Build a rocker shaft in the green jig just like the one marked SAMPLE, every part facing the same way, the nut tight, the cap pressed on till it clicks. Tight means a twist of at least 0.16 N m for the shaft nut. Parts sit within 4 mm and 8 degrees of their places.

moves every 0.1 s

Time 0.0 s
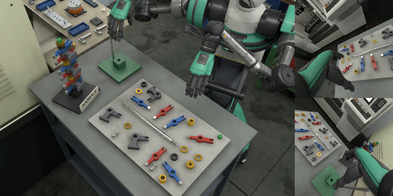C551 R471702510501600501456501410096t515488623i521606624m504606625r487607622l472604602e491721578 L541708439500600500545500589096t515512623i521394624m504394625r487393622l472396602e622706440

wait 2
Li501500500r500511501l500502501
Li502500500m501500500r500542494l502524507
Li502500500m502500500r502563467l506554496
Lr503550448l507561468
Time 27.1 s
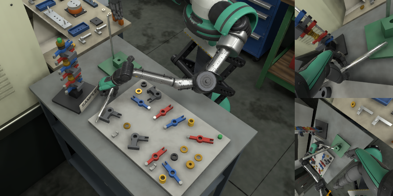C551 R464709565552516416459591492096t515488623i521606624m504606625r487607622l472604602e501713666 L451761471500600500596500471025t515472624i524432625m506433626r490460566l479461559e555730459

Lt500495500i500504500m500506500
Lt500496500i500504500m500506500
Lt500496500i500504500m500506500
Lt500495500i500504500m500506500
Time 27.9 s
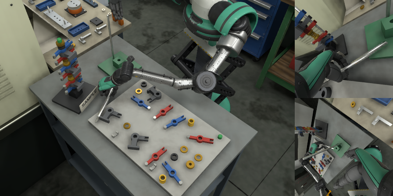C551 R464709565552516416459591492096t515488623i521606624m504606625r487607622l472604602e501713666 L451761471500600500596500471013t515468624i524440626m506440626r490460566l479461559e555730459

Lt503473490i498510496m499514494r500500497
Lt503470488i498512495m499516493l501500497
Lt503472488r500500497
Lr500500497l501499498
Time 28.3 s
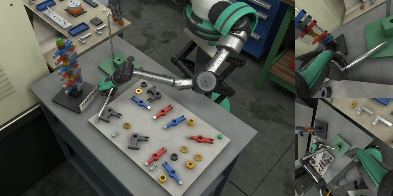C551 R464709565552516416459591492096t515488623i521606624m504606625r487607622l472604602e501713666 L451761471500600500596500471009t515465624i524441625m507441626r490460562l479460556e555730459

Lr500500497l500500498
Lr500500497l500500498
hold
Lr500499497l500499498
hold
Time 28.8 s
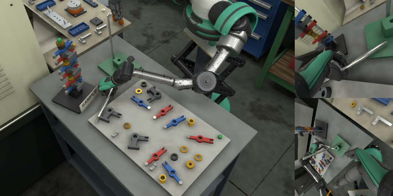C551 R464709565552516416459591492096t515488623i521606624m504606625r487607622l472604602e501713666 L451761471500600500596500471009t515465624i524441625m507441626r490460559l479460553e555730459

L500495501
L500489501r500499499l500499498
L501480500
L502473500
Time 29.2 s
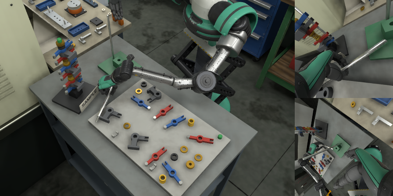C551 R464709565552516416459591492096t515488623i521606624m504606625r487607622l472604602e501713666 L451758471500600500596500471009t515465624i524441625m507441626r490459557l478458551e555729458

L503468499m498516492r500499499
L504469499
L504476499
L502487500
